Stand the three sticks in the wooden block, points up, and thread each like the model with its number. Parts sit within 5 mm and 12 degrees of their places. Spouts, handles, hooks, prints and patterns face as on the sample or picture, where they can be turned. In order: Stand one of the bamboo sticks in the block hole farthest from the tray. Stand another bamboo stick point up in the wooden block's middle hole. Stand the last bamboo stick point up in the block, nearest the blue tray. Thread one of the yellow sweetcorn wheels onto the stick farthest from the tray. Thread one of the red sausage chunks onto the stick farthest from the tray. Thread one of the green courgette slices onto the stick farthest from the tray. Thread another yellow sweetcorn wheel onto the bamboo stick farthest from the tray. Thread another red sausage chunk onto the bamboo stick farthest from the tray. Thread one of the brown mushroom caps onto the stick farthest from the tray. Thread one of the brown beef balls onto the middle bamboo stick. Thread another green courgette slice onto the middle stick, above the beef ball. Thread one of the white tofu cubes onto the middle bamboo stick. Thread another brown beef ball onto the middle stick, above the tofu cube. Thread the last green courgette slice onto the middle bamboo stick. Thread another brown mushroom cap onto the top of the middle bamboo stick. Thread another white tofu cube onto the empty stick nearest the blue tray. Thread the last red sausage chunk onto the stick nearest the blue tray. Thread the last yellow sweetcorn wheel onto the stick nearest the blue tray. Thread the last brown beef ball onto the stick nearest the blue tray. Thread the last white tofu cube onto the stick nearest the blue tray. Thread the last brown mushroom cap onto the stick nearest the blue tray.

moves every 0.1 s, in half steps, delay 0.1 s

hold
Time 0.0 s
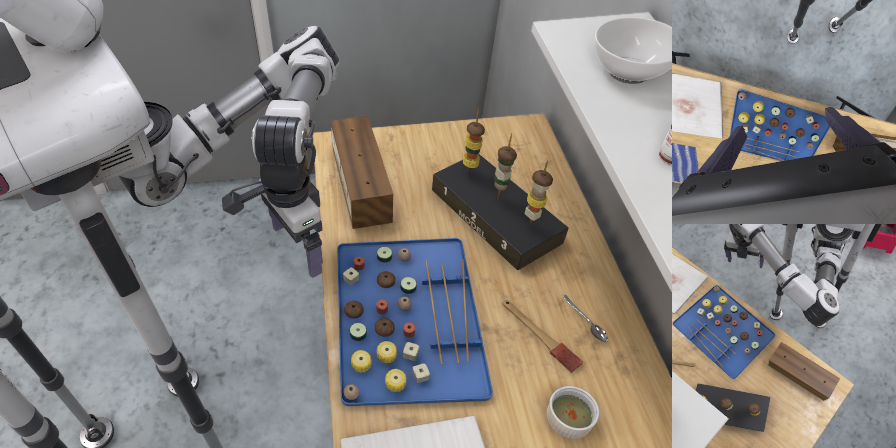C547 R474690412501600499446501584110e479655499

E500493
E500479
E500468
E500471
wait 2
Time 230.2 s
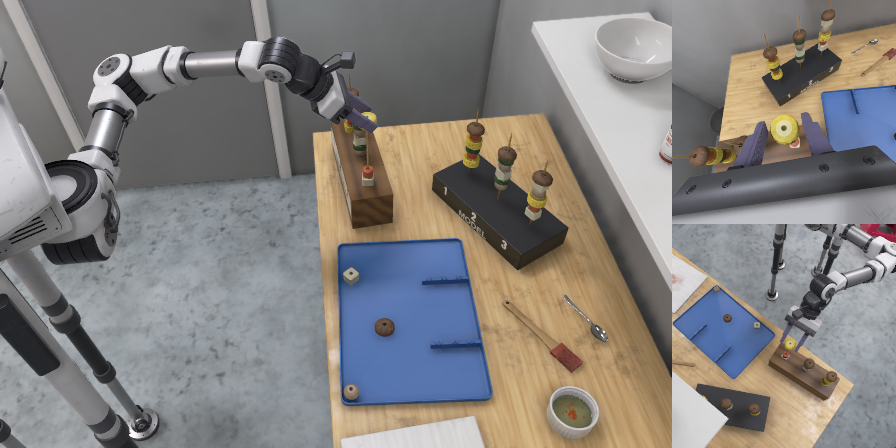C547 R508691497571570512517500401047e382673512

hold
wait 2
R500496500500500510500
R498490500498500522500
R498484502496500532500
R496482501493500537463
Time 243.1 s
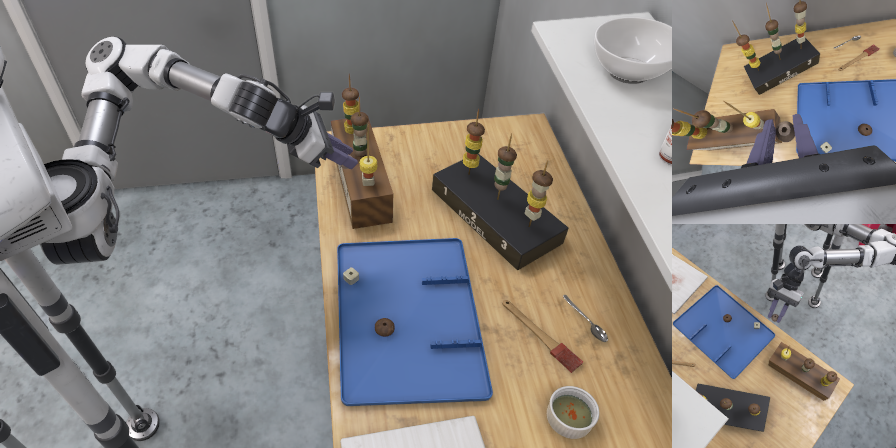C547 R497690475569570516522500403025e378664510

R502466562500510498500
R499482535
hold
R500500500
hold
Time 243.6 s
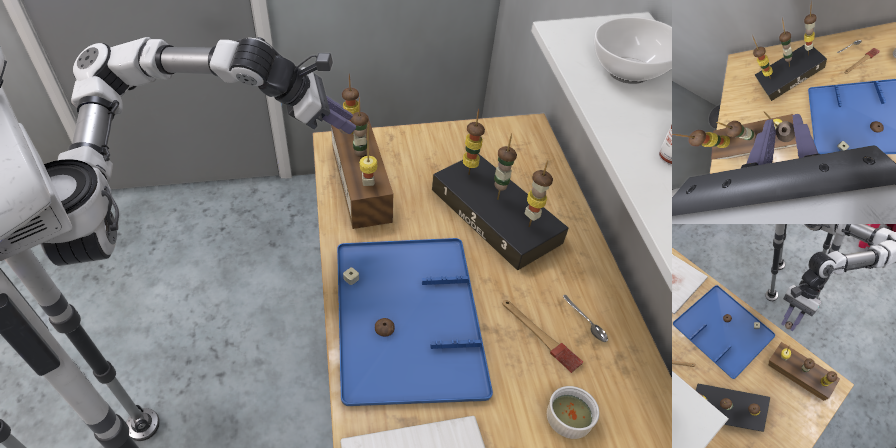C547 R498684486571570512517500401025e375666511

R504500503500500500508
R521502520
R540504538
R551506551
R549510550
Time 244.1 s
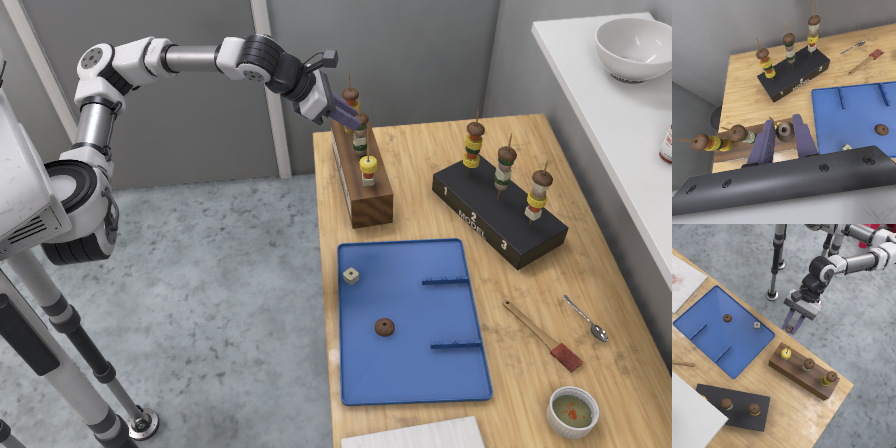C547 R503685491570570512517500401025e380667511

R532522535
R515534517
R503536505
R500534500
R500524500
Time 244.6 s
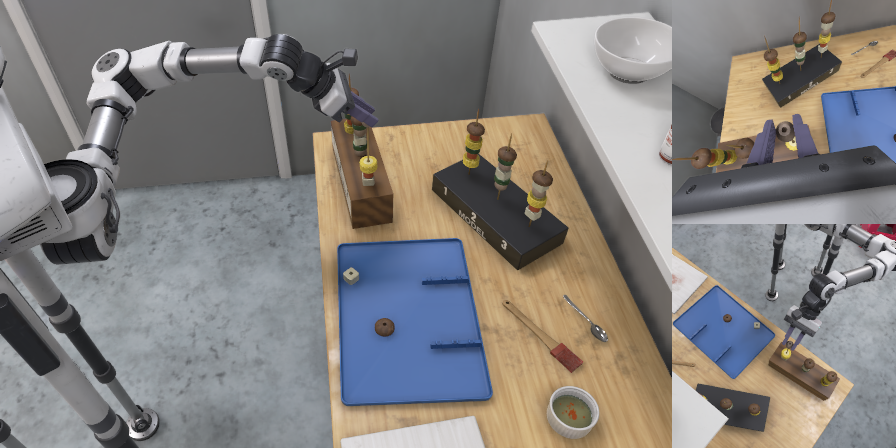C547 R509691497571570512517500401025e382672512

hold
hold
hold
R498522498
R496546497
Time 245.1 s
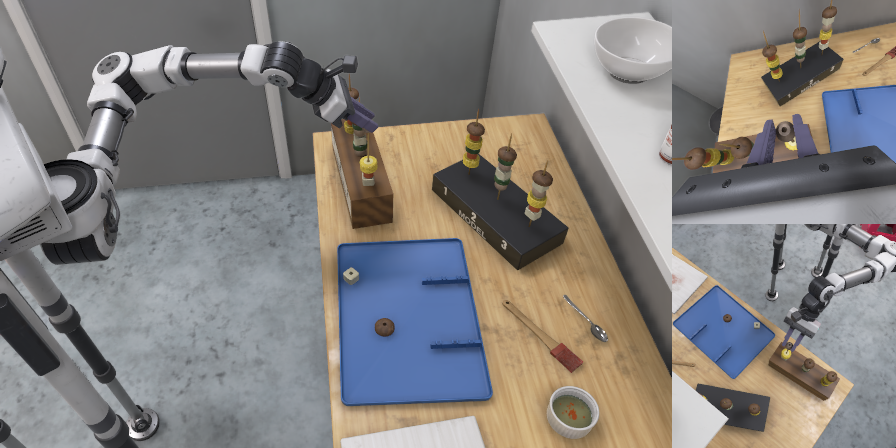C547 R509693497571570512517500401025e382673512

R496568497
R494576497500500502500
R495572495
R496560497
R498546500
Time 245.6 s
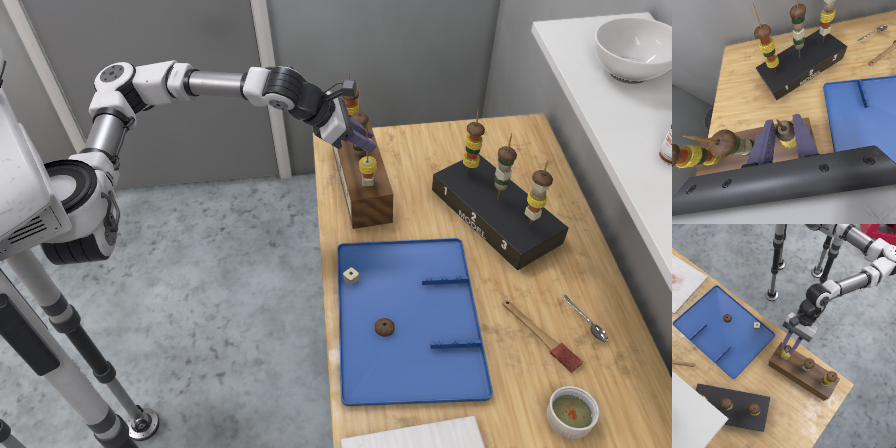C547 R508709497571570512517500401025e380681513

R500536500
R500522500
hold
hold
hold
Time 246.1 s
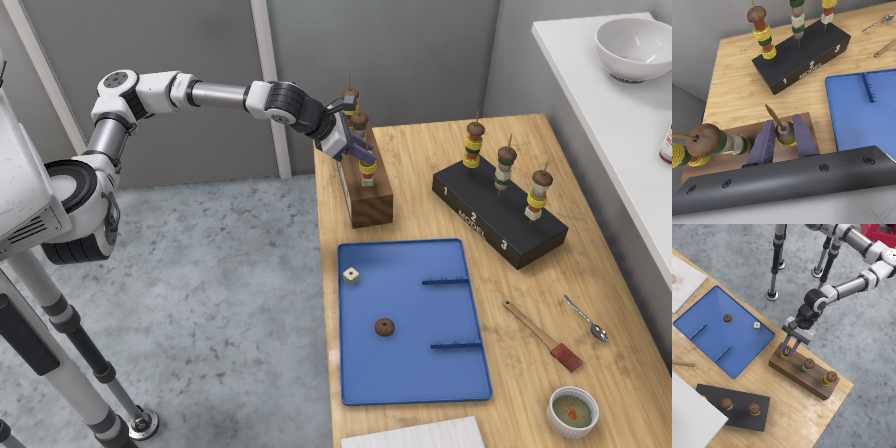C547 R508714497571570512517500401025e380683513

R500502500500500502514
R500500500
hold
hold
hold
hold
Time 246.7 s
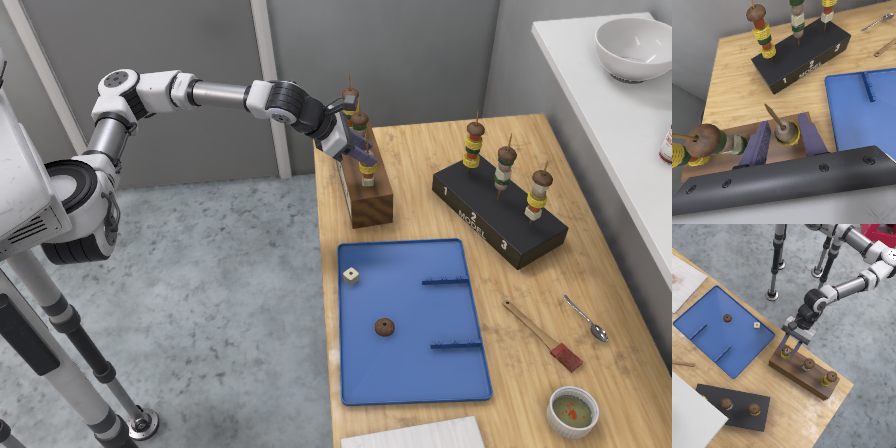C547 R508714497570570512517500401039e380683513

hold
hold
R500482502498500508500
R498464502496500520500
R496442499496500530500
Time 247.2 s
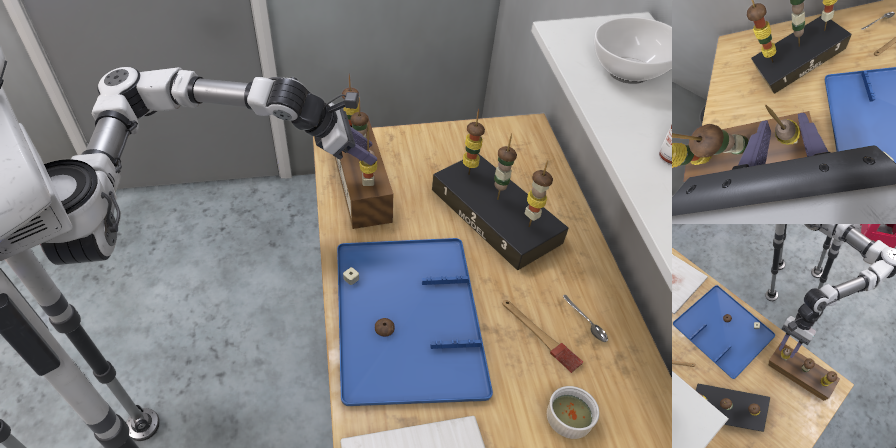C547 R508711497566575511517500401039e382679513

R494440497495500536500
R496456497495500538500
R500482500493500537500
R502500500493500537500
R502504500495500536500
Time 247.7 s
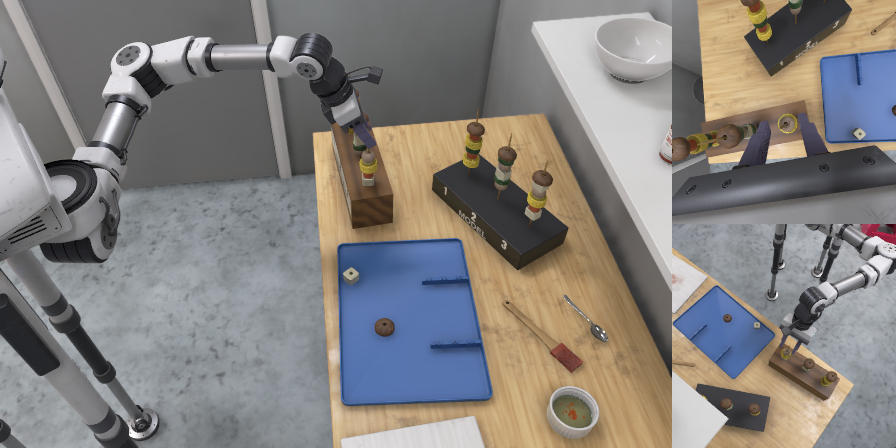C547 R507702497539592506517500401039e397665509

R500502498496500530500
R500502500497500524500
R500502500497500514500
R500500500
hold
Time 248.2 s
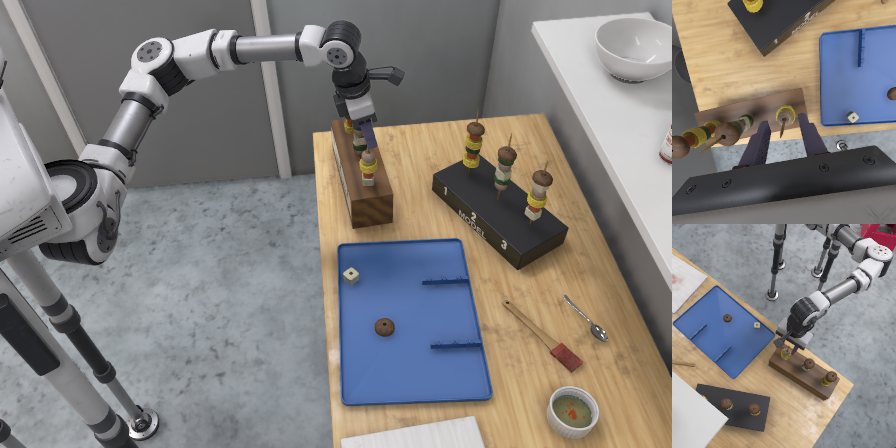C547 R507703496522597504517500401039e406662505

R500500500500500500470
hold
hold
hold
hold
hold
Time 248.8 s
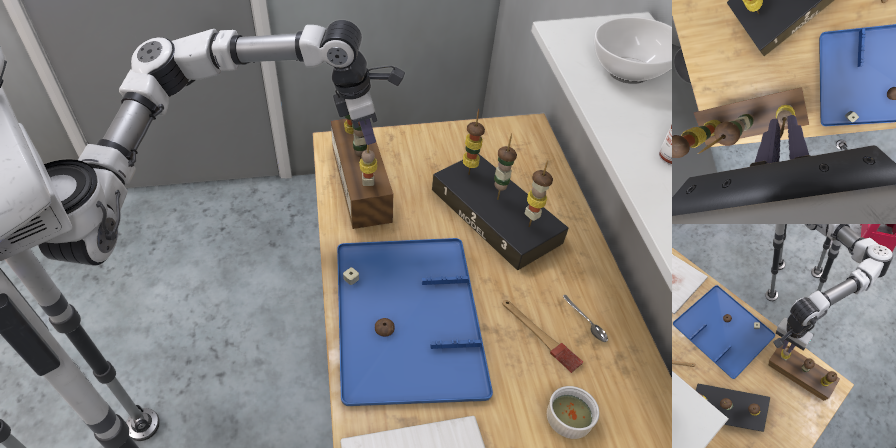C547 R507703496522597504517500401008e406662505

R500502500500500498500
R500508500502500492500
R502518502503500484500
R502528502505500476500
R502532502505500473500
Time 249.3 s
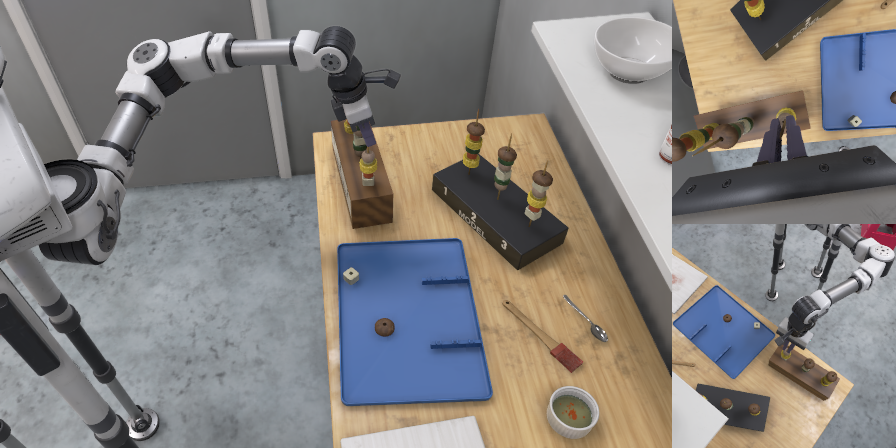C547 R507706496531595506517500401008e401665508

R500528500503500472500
R500524500503500476500
R500520500502500480500
R500518500503500484500
hold
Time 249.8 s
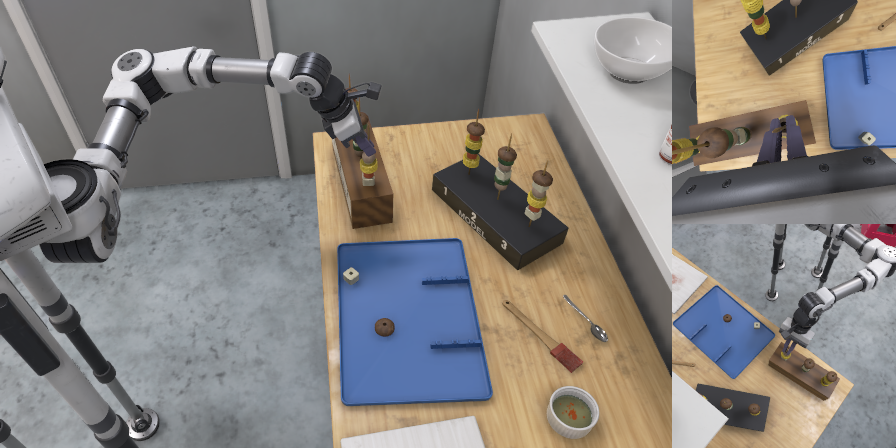C547 R507711496550586509517500401008e391671511

hold
hold
hold
R498500500
R492490498
R475478493
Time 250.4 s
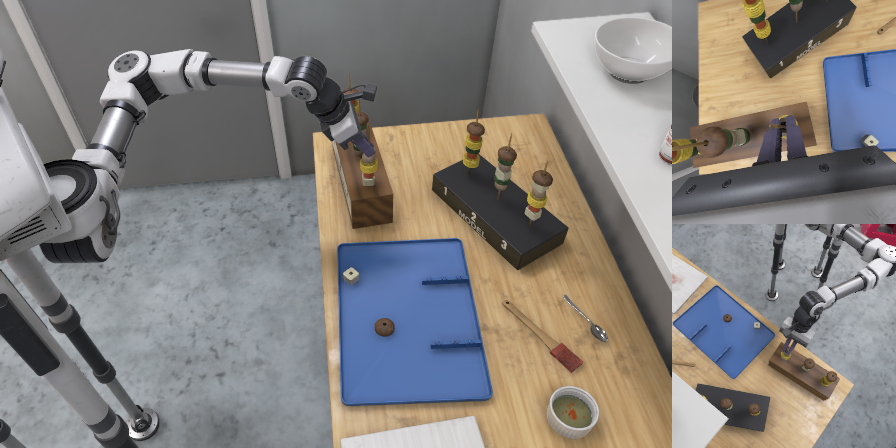C547 R507711496551586509517500401008e390671511

R457474481500496498525
R457500457501488494500
R470534433504478491500
R485556418504474491500
R492562417506472489500
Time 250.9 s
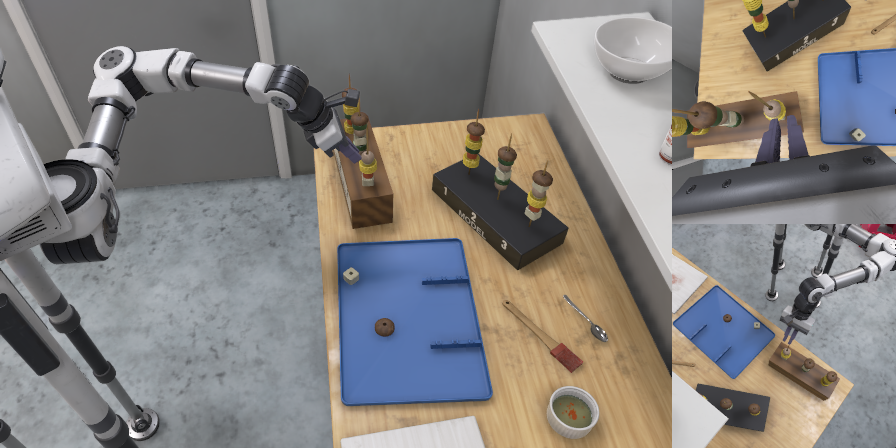C547 R499712486553583516527501404025e385668511

R493564417506472489500
R496566416504472489500
R496566416504472489500
R495566418504472489500
R494564417504472489500
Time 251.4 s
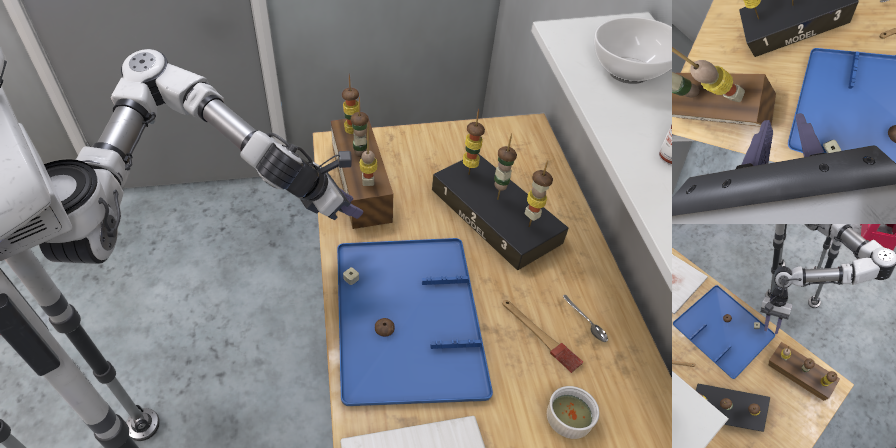C547 R498729465555576533549502413033e405673508

R495560422504472489500
R494552434504476491500
R495540450503482493500
R497522471503490496500
hold
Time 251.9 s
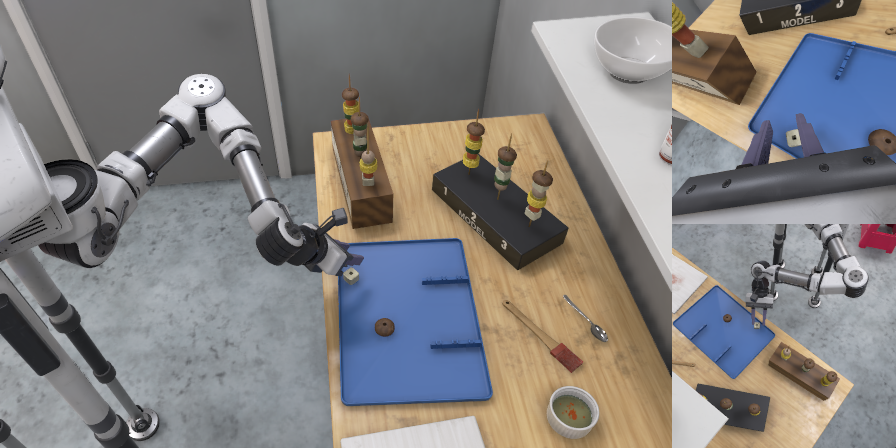C547 R497742448554570546566499425033e427682500

hold
R500500502500500500500
hold
R500504500
R500518500
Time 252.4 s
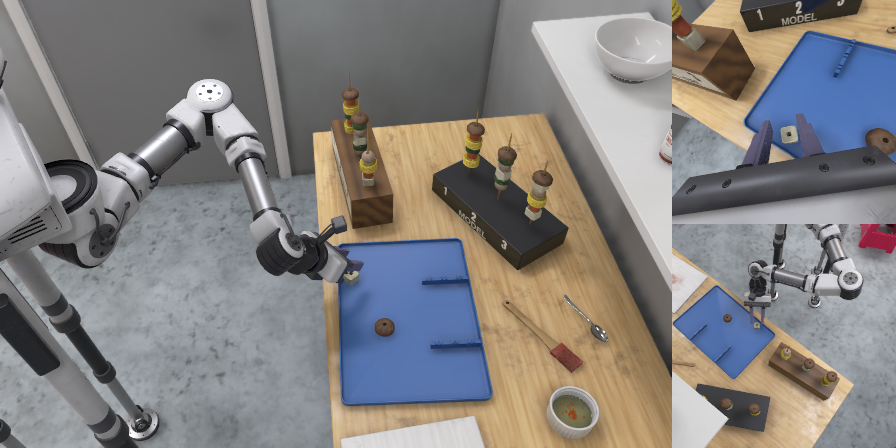C547 R497743448554570547566499425033e427682500

R500534500
R500542500
R500542498
R500534500
R500526500
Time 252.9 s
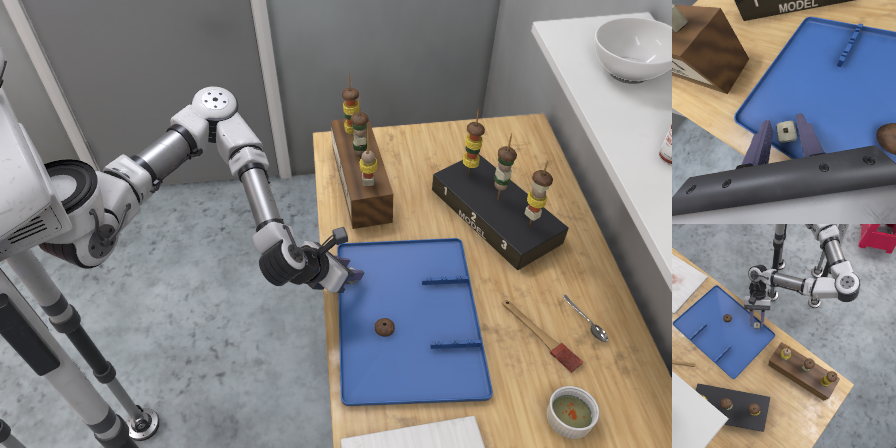C547 R497752447554570547566499425033e428688499

R500514500
hold
hold
R500500500500500500497
hold
hold
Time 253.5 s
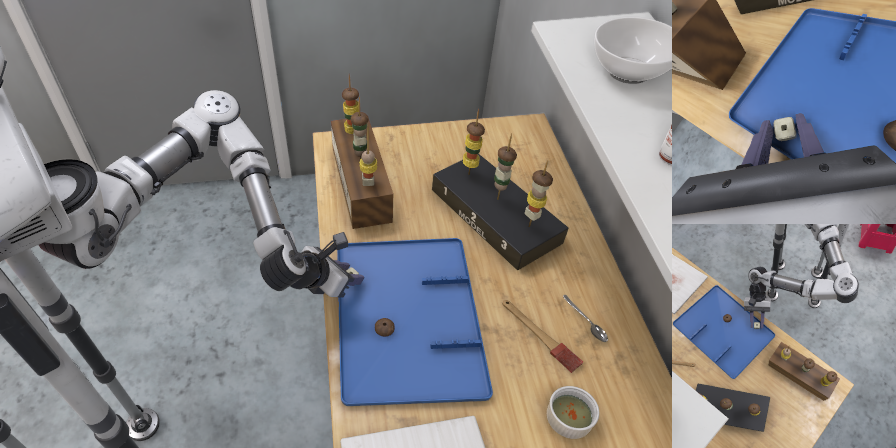C547 R497754447554570547566499425030e429689499

R500500502500500500497
hold
R500498500500500500497
hold
hold
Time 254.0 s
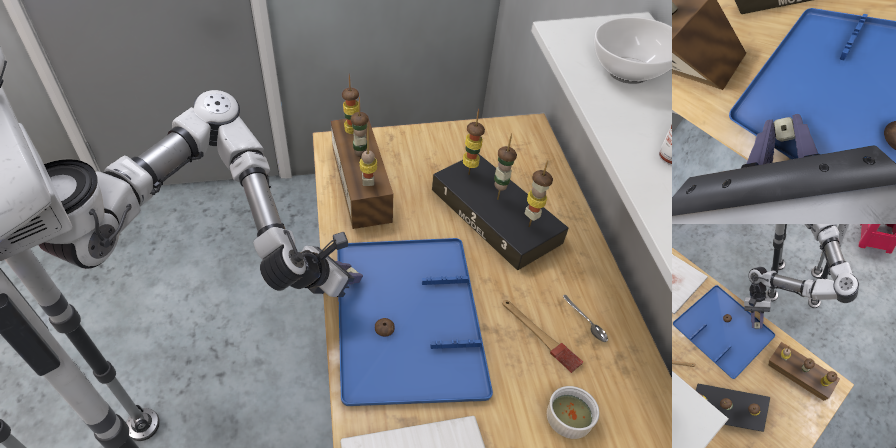C547 R497754448554570547566499425025e429689499

hold
hold
R500474502
R501446504500504500500
R504422511500512500500
R507412516500520500500
